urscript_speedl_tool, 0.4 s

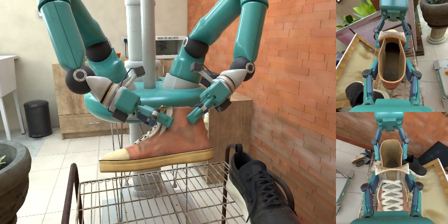R -12 219 644, 86 50 0, 27 -45 -85, 65. L 49 216 666, -71 50 -49, -27 45 85, 61. Camera 1057, 0 28 96, 100 1 0

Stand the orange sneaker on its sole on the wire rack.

speedl(in_tool([-0.070, 0.030, 0.013, 0.41, 0.04, 0.59]), a=5) # right
rq_move(107) # right
speedl(in_tool([-0.034, -0.036, 0.059, -0.42, -0.05, -0.57]), a=5) # left
rq_move(119) # left
